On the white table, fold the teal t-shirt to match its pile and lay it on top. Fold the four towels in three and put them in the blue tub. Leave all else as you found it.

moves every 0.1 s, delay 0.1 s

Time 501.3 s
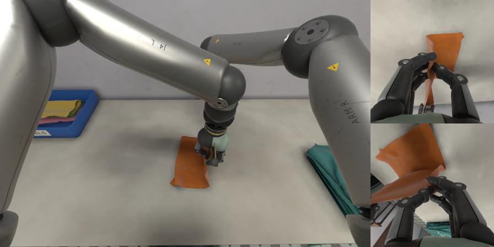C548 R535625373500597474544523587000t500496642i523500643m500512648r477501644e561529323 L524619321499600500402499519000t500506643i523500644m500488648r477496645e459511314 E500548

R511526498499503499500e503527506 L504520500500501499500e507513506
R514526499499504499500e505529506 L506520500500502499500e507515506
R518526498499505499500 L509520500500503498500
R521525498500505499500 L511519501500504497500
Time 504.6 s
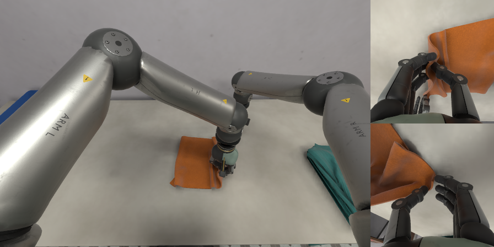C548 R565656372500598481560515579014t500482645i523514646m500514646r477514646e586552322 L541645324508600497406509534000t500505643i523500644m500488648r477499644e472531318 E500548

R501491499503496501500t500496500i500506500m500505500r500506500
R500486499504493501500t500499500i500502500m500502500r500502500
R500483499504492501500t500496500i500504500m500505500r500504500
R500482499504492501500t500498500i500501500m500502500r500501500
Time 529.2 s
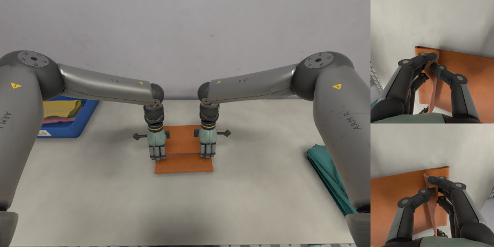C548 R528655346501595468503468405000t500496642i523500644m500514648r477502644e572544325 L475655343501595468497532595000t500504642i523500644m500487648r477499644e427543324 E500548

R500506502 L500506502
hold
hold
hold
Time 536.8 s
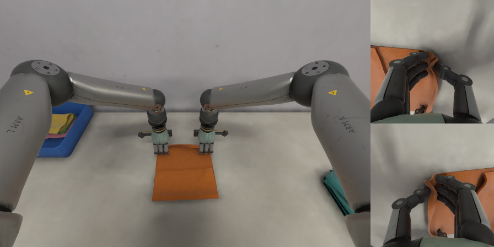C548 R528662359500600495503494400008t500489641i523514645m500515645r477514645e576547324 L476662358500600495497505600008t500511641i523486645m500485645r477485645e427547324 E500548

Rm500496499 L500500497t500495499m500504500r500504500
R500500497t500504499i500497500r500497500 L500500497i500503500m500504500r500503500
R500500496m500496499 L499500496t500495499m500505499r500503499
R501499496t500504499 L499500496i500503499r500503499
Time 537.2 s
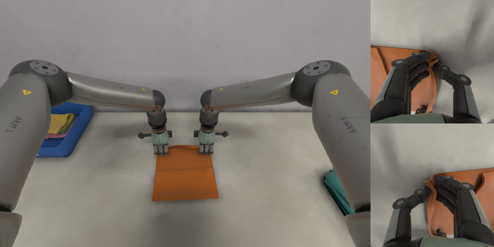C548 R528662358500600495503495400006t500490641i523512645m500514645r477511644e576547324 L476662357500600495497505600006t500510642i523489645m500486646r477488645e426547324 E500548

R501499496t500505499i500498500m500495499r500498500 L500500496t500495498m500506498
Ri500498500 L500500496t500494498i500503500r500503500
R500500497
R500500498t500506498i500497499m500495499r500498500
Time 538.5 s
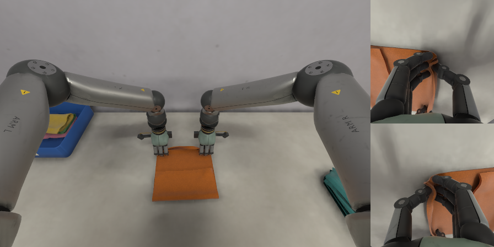C548 R528662357500600495503495400004t500491642i523509645m500513646r477508644e577547324 L476662356500600495497505600005t500509642i523492644m500486646r477491645e426546324 E500548

R501487494504500501500 L500487494504500500500i500502500r500502499
R501483492505500501500t500507497i500497499 L501482491505500500500r500503499
R501482490506500500500m500493498r500499500 L501481489506500500500
R501482488506500500500e508485496 L501481487506500501500m500509497
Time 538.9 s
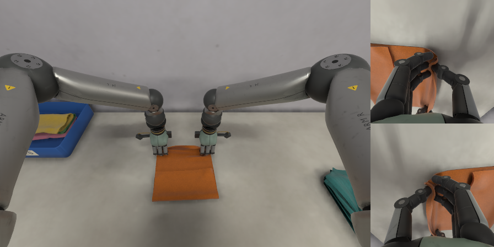C548 R528656354500600502503502400004t500491642i523508645m500512646r477507645e583542322 L476655353500600502497498600004t500508642i523493645m500486647r477492645e421541322 E500548

R501483486506500500500 L501482486506500501500
R501484484506500500500t500508497r500499500 L501484483506500500500i500502499
R501485481507500500500 L501484481507500500500
R501487479507500500500 L501486478507500500500
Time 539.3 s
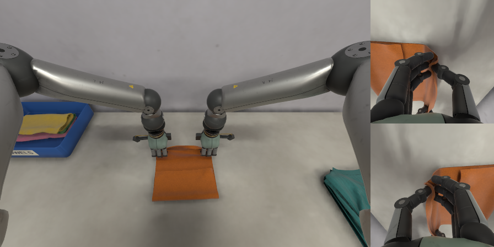C548 R529649347500599512503512401003t500491643i523507645m500512646r477507645e587536320 L477648346500599512497488599004t500508642i523494644m500486647r477492645e417536320 E500548

R502489478507500500500i500497499r500498499 L501488477507500501500i500501500
R501491477507500500500m500492498 L500491475507500501500
R501493476507500500500 L501493475508500500500
R501496475507500500500 L501495475508500500500t500493498
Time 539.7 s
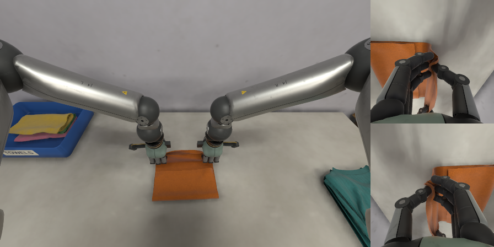C548 R529645338499597523503523403003t500491643i523506645m500512646r477506644e590533319 L477644336500597523497477597003t500508642i523494645m500487647r477493645e416533319 E500548

R501498475508500500500 L501498474507500501500
R502501475508500500500t500509496e491499503 L501501474507500501500
R502503475507500500500 L501505474507500501500t500493497i500502499m500509497r500503499
R502506476507501500500 L500507475507500501500
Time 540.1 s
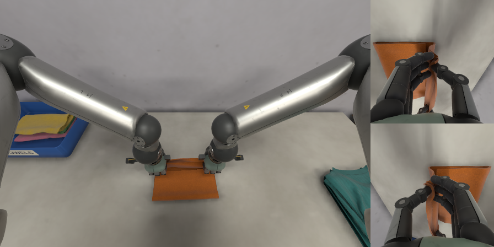C548 R529645328499594534503534406003t500491643i523506645m500512646r477506644e586533320 L477644326499594534497466594003t500507643i523494645m500486647r477492645e422534321 E500548

R501508477507501500500 L500508477507500500500m500510497
R501510479506500500500 L501510479507500500500
R501511481506500500500 L501512480506500501500e543511507
R502512482506500500500 L501513482506500501500e548507505
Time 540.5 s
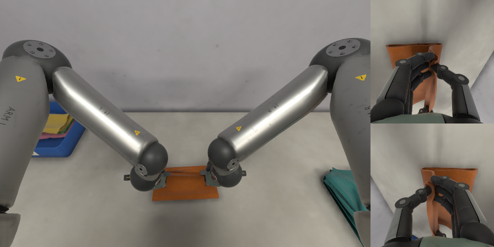C548 R530649319498590543503543410003t500491643i523506645m500512647r477506644e576538324 L478649317499590543497457590003t500507643i523495644m500487647r477493645e438538325 E500548

R502513484506500499500 L501513484506499501500t500492497e552505502
R501512487506500499500 L501512487505499500500e553504497
R500510490504500500500 L500511490504500500500e544504495
R500505494502500500500 Lt500492496i500502500e522503497
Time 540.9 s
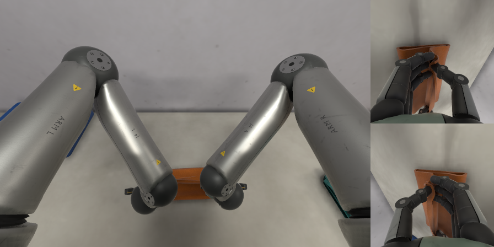C548 R530655314498587549503549413003t500491643i523505644m500512647r477506644e561546326 L478655312499587550497450587003t500507643i523495644m500487647r477493645e460541324 E500548

L500501497r500503499
Lm500510497
hold
R500500498 Lt500492496
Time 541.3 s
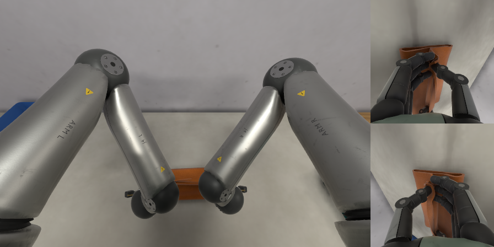C548 R530655314498587550503550413003t500491643i523505644m500512647r477506644e560546326 L478655311498587550497450587003t500507643i523496645m500487647r477493645e461541324 E500548

R500501497e494498500 L500500498
R500501497e494494499 L499501497
R499500496498500500500t500505498i500501501m500494498r500501501e504496500 L499501495499500500500t500496498i500499500m500508497r500501500
R500500494497500500500t500498501i500506502m500499500r500505502e511497500 L500500494497500500500t500503500i500495501m500503498r500497501
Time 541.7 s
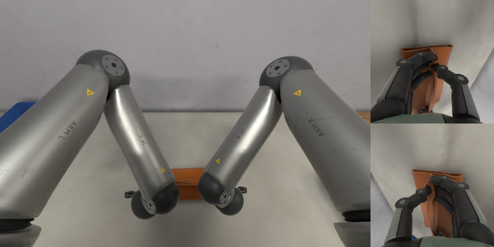C548 R530656313498587549503549413003t500491643i523506644m500512647r477506644e558545326 L478656310498587549497451587003t500507643i523496645m500487648r477493645e462541324 E500548

R500500494496500500500t500494501i500508502m500501500r500507502 L501500494496500500500t500508502i500491502m500500499r500493502
R500499494496500500500t500494502r500507502 L500500494496500500500t500507502i500493502m500501499r500495502
R500499494496500500500t500491501i500507501m500504499r500508501 L500500494496500499500t500510501i500492501m500497499r500493501
R500500494496500500500t500495501i500502501m500502500r500503501 L501499494496500499500t500504501i500497501m500498500r500497500
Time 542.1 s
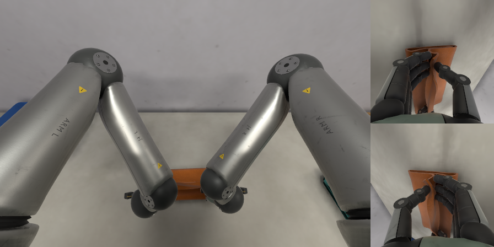C548 R530656311498590544503544410010t500486645i523513646m500513647r477513647e562544326 L478656308499590544497456590009t500514645i523488646m500487646r477487647e456541325 E500548

R499500494496500500500t500495500i500505500m500504500r500504500 L500499494496500500500t500505500i500495500m500495500r500495500
R500500494496500500500t500499500i500502500m500502500r500501500 L500500494496500500500t500501500i500498500m500498500r500498500
R500499494496500500500t500496500i500505500m500505500r500504500 L500500494497500500500t500504500i500495500m500495500r500495500
R500499494496500500500t500499500i500502500m500502500r500502500 L501500494497500500500t500502500i500498500m500498500r500499500
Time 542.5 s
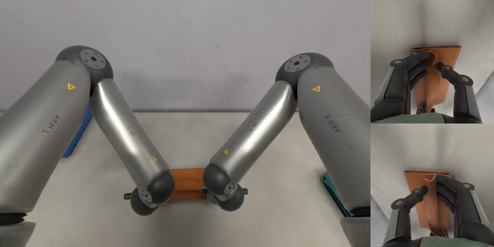C548 R530656309499592538503538408017t500481645i523517647m500517646r477517647e567543325 L478656306499592539497461592017t500518645i523484647m500483646r477483647e452540325 E500548

R500500494496500500500t500495500i500504500m500504500r500505500 L501500494496500500500t500505500i500495500m500495500r500496500
R500500494496500500500t500499500i500501500m500501500r500501500 L500500494495500499500t500502500i500498500m500499500r500499500
R500499492493500499500t500495500i500504500m500504500r500504500 L499499492493500499500t500505500i500495500m500496500r500495500e470503501
R499499490491500499500t500499500i500501500m500501500r500501500 L500499490491500500500t500502500i500499500m500499500r500498500e463508501
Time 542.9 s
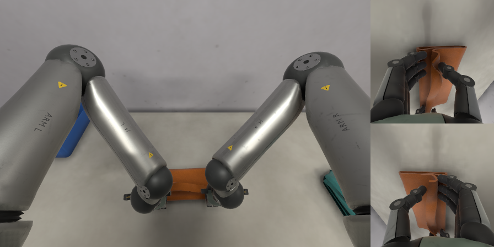C548 R530656306499595531503531405023t500478645i523520647m500520647r477520647e571543325 L478656303499595531497469595024t500522645i523480647m500480646r477480647e445540325 E500548

R499499490490500500500t500495500i500505500m500504500r500505500e529503496 L500499490489500500500t500505500i500496500m500495500r500495500
R500497491490500500500t500493500i500507500m500507500r500507500e530510496 L501498491490500499500t500507500i500493500m500493500r500493500
R501492494493500500500t500490500i500510500m500510500r500509500 L501492493493500499500t500509500i500491500m500490500r500491500
R501489496496500500500r500507500 L501488495496500500500
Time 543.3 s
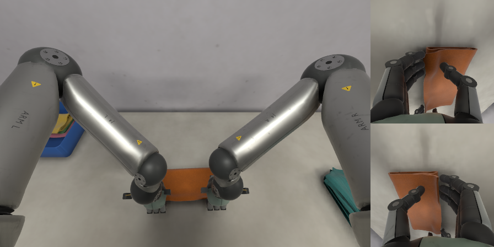C548 R530655302500598518503518402036t500472645i523526647m500526647r477526647e581544323 L478655300500598518497482598037t500528645i523473647m500473646r477473647e434540325 E500548

R500487496497500500500 L500488496497500500500
R499488497497500500500 L500489497497500500500i500498500
R499493498 L500493499
R500498499499500500500
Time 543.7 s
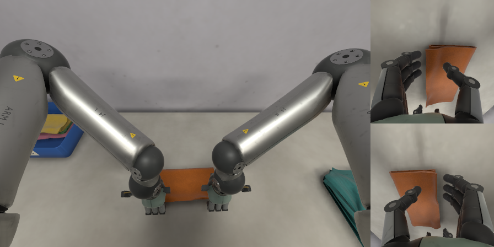C548 R531651301500599514503514401046t500467645i523531647m500531647r477530647e583540323 L479651299500599514497486599046t500532645i523469647m500469646r477469647e431536324 E500548

hold
hold
R498504499t500501500i500499500m500499500 L501504500m500501500
R496508499r500499500 L501508501t500499500i500501500r500501500
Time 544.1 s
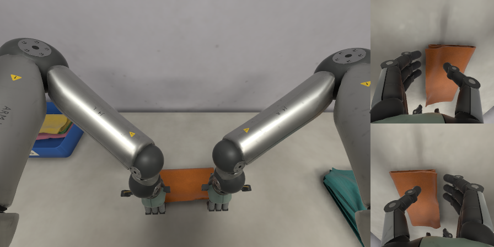C548 R530652302499599514503514401046t500467645i523531647m500531647r477531647e583541323 L479652299499599514497486599046t500532645i523469647m500469646r477469647e431537324 E500548

R496511500 L502512501
R496513501t500502500i500498500m500498500 L503513501m500501500
R497514500m500499500 L503514502i500501500m500501500
R498513500m500499500r500499500 L502513501t500499500i500501500r500501500
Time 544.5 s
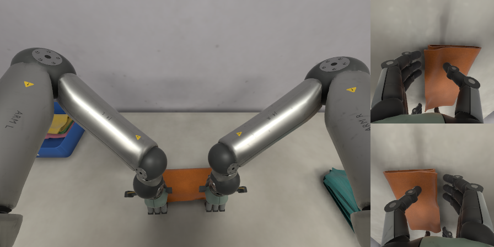C548 R529658302500599514503514401043t500468645i523530647m500530647r477530647e581546324 L480657300499599514497486599044t500532645i523470647m500470646r477470647e432542325 E500548

R498512500 L501512501m500501500
R499510500t500502500i500498500m500498500r500498500 L500510500t500498500i500502500m500501500r500502500
R499505501501500500500t500503499 L500505501i500501500
R500501501502500500500t500507498i500496499m500497499r500496499 L500501501501500500500t500494498i500503499m500503499r500504499
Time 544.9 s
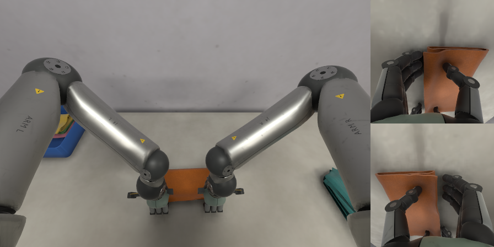C548 R528662303500599514503514401040t500470645i523528647m500529647r477528647e581550324 L480662301499599514497486599042t500530645i523471647m500471646r477471647e433546325 E500548

R500500501502500500500t500503500i500497500m500497500r500497500 L500500501502500500500t500489497i500506499m500506499r500506499
R500500500502500500500t500504500i500495500m500495500r500495500 L500500501502500500500t500486496i500508498m500507498r500507498
R500500501t500503500i500496500r500496500 L500499500502500500500m500506499r500506499
R500500501502500500500t500504500i500495500m500495500r500495500 L500499500502500500500t500491498i500506499m500505499r500506499
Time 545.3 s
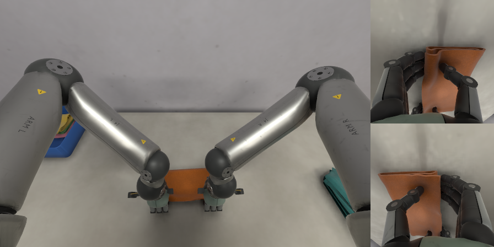C548 R528662303500599517503517402032t500474645i523524647m500524647r477524647e580550324 L480662302499599517497483598025t500519642i523478645m500477645r477478645e434546325 E500548

R500500501t500504500i500496500m500495500r500496500 L500500501502500500500t500494499i500504500m500505500
R500499501502500500500t500501500i500499500m500499500r500499500 L500500501502500500500t500495499i500504500m500505500r500505499
R500499501t500507498i500496499m500497499r500496499 L500499501502500500500t500495499i500504500
R500500501502500500500t500511496i500494498m500495498r500494498 L499499502502500500500t500495499i500504500m500504500r500504500
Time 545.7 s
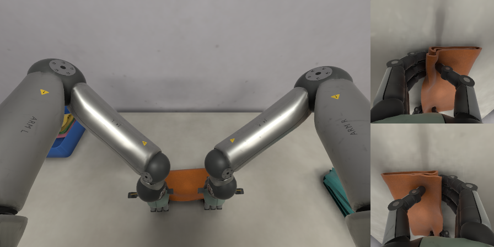C548 R528662304499598520503520402026t500477644i523521647m500521646r477521647e579550324 L480662303500598520497480598015t500514641i523482645m500481645r477483645e435546326 E500548

R500500502502500500500t500512496i500493498m500494498r500493498 L499500502502500500500i500504500m500504500r500504500
R499500501502500500500m500495499 L500500501502500500500t500496500
R499500501502500500500t500507498i500496499m500496499r500496499 L500500501502500500500t500496500i500503500m500504500r500504500
R500500501502500500500i500497500m500496500r500496500 L500500501502500500500t500496500i500503500
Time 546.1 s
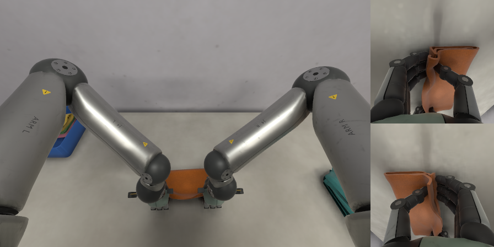C548 R528662305499597523503523403011t500487641i523514645m500516645r477515645e578551325 L480662304500597523497477597010t500511641i523486645m500484645r477486645e436546326 E500548

R500499501t500504500i500497500 L500500501t500496499i500503499m500504499r500503499
R500499501502500500500t500504500i500497500m500496500r500497500 L500501501502500501500t500495499i500504499m500505499r500503500
Ri500497499r500497499 L499501502r500503500
R500500501502500500500t500505499i500497499m500495499r500496499 L499500501502500500500
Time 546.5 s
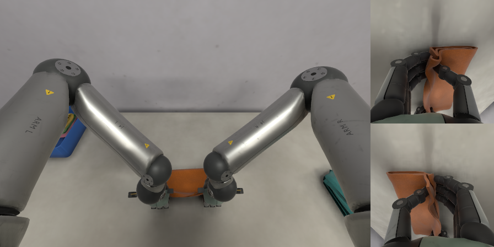C548 R528662306499597525503525403007t500489642i523512645m500514645r477512645e577551325 L480662305499597525497475597008t500510642i523488645m500484646r477489645e437547326 E500548

Ri500497499 Lt500495499i500503500m500506499r500503500
Ri500497500m500495499
Rt500505498i500497500m500495499r500497500 Lt500494498
Li500503499m500507498r500503499
Rt500506498m500494498 Lt500493497i500503499
Ri500498499r500497499 Lr500503499
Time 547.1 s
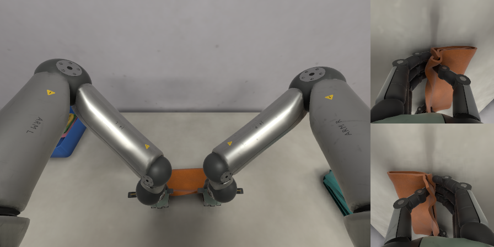C548 R528662307499597526503526404005t500490642i523508644m500513646r477509645e577551325 L480661305499597526497474597007t500509642i523490645m500485646r477490645e438547326 E500548

hold
Rt500506498i500497500
hold
R500497500i500498500 L500498501
R500490502499500500500i500498499m500493498 L500491502
R500484504t500506497i500498499 L500484504499500500500
R499480505499500500500 L500480505m500508498
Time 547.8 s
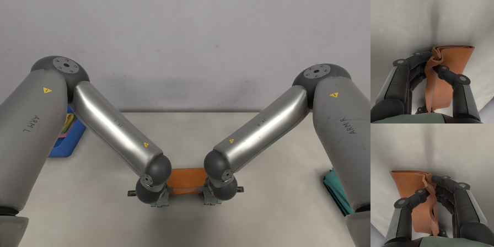C548 R528658308499597525503525403004t500491642i523507645m500513646r477508644e578547324 L480658306499597525497475597007t500509642i523491645m500485646r477491645e436543325 E500548

R500479505t500506498r500497500 L500478506499500500500
R500477507498500500500 L500477507498500500500
R500476509 L500476509
R499476511499500500500t500507497i500498499m500493498 L500477510498500500500i500502499r500503499
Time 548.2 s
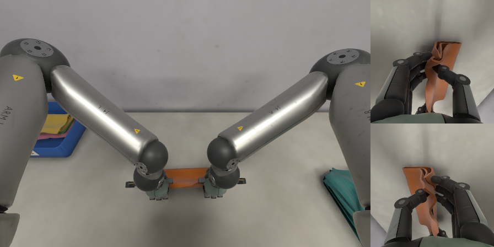C548 R528648311499597523503523403004t500491643i523506644m500513646r477507645e583539322 L480648310499597523497477597006t500509642i523491645m500485647r477491645e430534323 E500548

R499476512498500500500i500498500m500492498r500497499 L500476512
R500476514 L500475515499500500500
R500475517499500500500 L500475517498500500500
R500476518499501500500t500507497 L500476519i500502500e483483487
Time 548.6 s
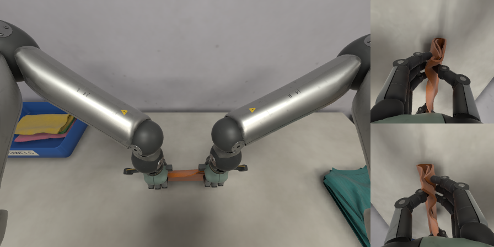C548 R528638318499598521503521402004t500491643i523505645m500513647r477507645e589530319 L480638316499598520497480598007t500509642i523491644m500485647r477491645e423526319 E500548

R500476519498501500500i500498499r500497499e511483489 L500477520499501500500e486484487
R500476520t500508497 L500476520499501500500
R500476521m500492497 L500476521
R500478521 L500478522499500500500
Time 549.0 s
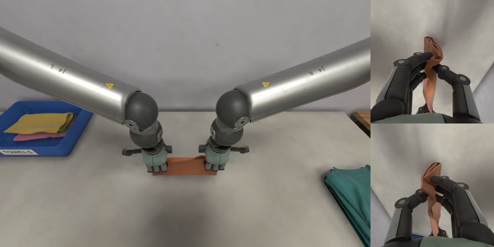C548 R528626327499598519502519402003t500492643i523505644m500513647r477507645e593522314 L480626326500598519498481598007t500509642i523492645m500485647r477491645e417518315 E500548

R500478522499501500500m500491497 L500479523
R500479522 L500479523499501500500
R500480522 L501479523i500502499
R500480522r500497499 L501481523
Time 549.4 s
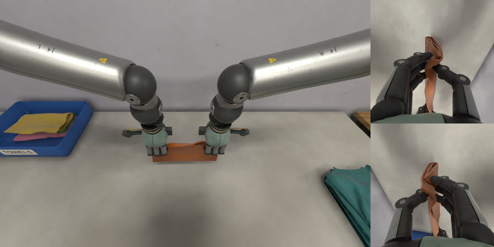C548 R528617337499598518501518402003t500492643i523505644m500513647r477506645e595518312 L480617336500598517499483598007t500509642i523492645m500485647r477491645e415514312 E500548

R501481521500501500500 L500482522e502491496
R501482520 L500482521
R500483520 L501482521500501500500
R500484520e493492499 L501483520
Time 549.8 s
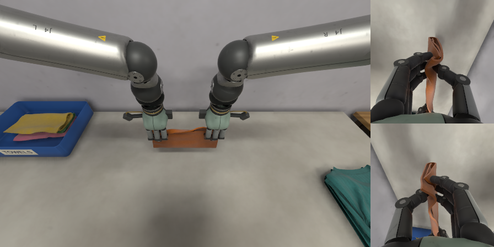C548 R529609346500598517500517402003t500492643i523505644m500513647r477506645e594515311 L481609346500599517500483599007t500509642i523492645m500485647r477492645e416510310 E500548

R500485518 L500485519
R500486517 L500486518
R500487516500501500500 L500487516
R501488515 L500488515501501500500
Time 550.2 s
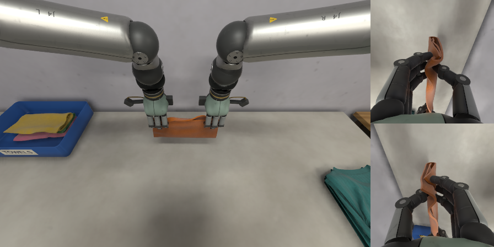C548 R529603354500599517500517401003t500492643i523505644m500513647r477506645e592512310 L481603355500599517500483599007t500509642i523492645m500485647r477492645e418509310 E500548

R501491511 L500491512
R500495505
L500498500
hold
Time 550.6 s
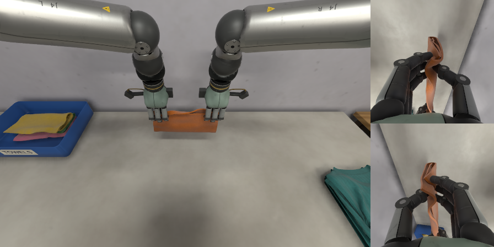C548 R529601358500599517499517401003t500492643i523505644m500513647r477506645e591512310 L481601358500598518501482598007t500509642i523492645m500485647r477492645e419508310 E500548

hold
R500499499
hold
hold
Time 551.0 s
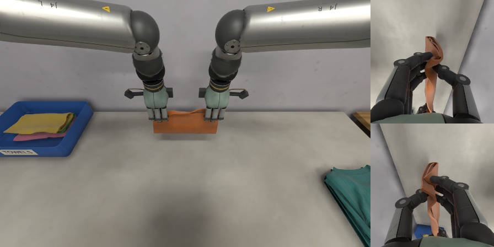C548 R529601358500598517499517402003t500492643i523505644m500513647r477506645e591512310 L481601358500598518501482598007t500509642i523492645m500485647r477492645e419508310 E500548

hold
hold
hold
hold
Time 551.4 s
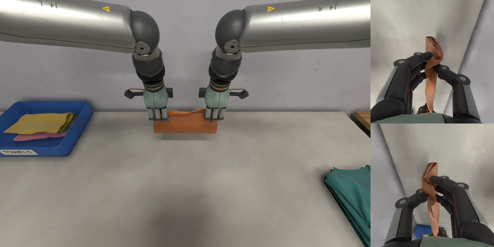C548 R529601358500598517499517402003t500492643i523505644m500513647r477506645e591512310 L481601358500598518501482598007t500509642i523492645m500485647r477492645e419508310 E500548

hold
hold
hold
L500499499
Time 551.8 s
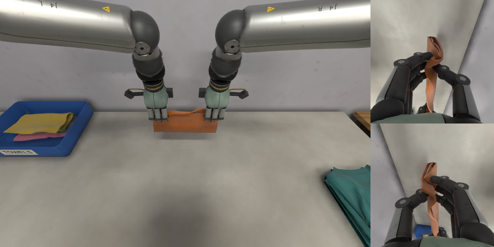C548 R529601358500598517499517402003t500492643i523505644m500513647r477506645e591512310 L481601358500598518501482598007t500509642i523492645m500485647r477492645e419508310 E500548

hold
hold
B500503500
B500508500
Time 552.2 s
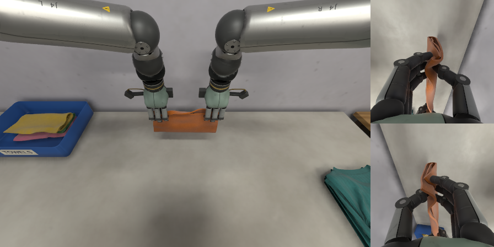C548 R529601358500598517499517402003t500492643i523505644m500513647r477506645e591512310 L481601358500598518501482598007t500509642i523492645m500485647r477492645e418508310 E500548

B500514500
B500520500
B500526500
B501531500
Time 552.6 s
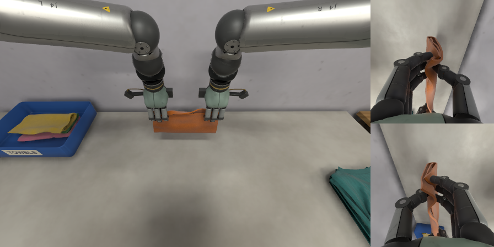C548 R529601358500598517499517402003t500492643i523505644m500513647r477506645e590512310 L481601358500598518501482598007t500509642i523492645m500485647r477492645e418508310 E500548

B501536500
B500541499
B500546499
B501552500
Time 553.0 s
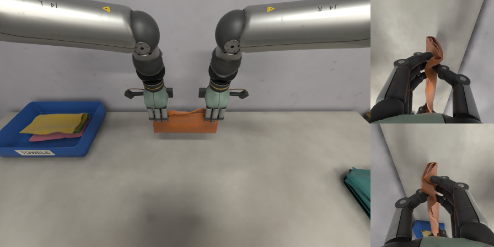C548 R529601358500599517499517401003t500492643i523505644m500513647r477506645e590512310 L481601358500598518501482598007t500509642i523492645m500485647r477492645e418508310 E500548

B501556500
B500559500
B500562500
B501566499
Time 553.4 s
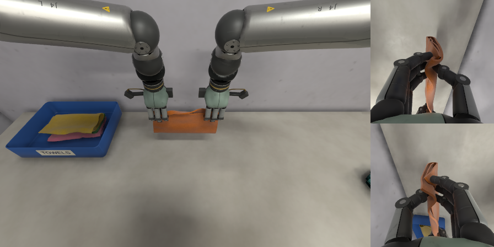C548 R529601358500598517499517402003t500492643i523505644m500513647r477506645e591512310 L481601358500598518501482598007t500509642i523492645m500485647r477492645e418508310 E500548

B501567499
B501569500
B501572500
B501573499
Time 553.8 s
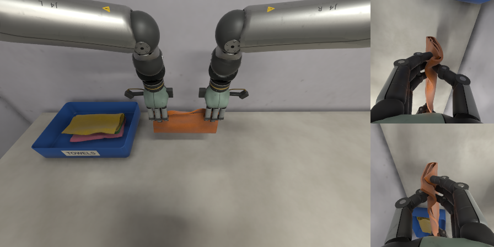C548 R529601358500598517499517402003t500492643i523505644m500513647r477506645e591512310 L481601358500598518501482598007t500509642i523492645m500485647r477492645e419508310 E500548

B501574499
B501573500
B500573500
B500572500
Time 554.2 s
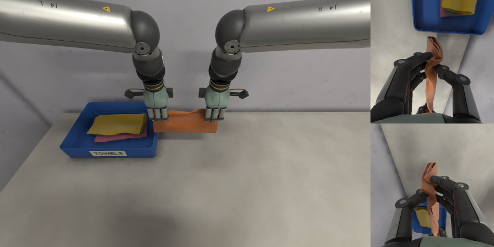C548 R529601358500598517499517402003t500492643i523505644m500513647r477506645e591512310 L481601358500598518501482598007t500509642i523492645m500485647r477492645e419508310 E500548

B501571499
B501568499
B501565500
B501563500
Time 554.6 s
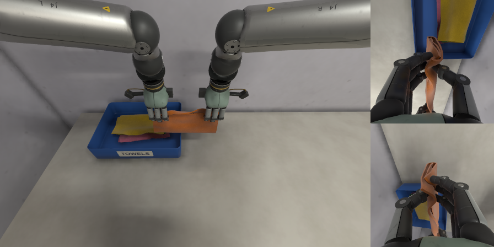C548 R529601358500598517499517402003t500492643i523505644m500513647r477506645e592512310 L481601358500598518501482598007t500509642i523492645m500485647r477492645e419508310 E500548

B501560500
B500557500
B500553500
B501548499
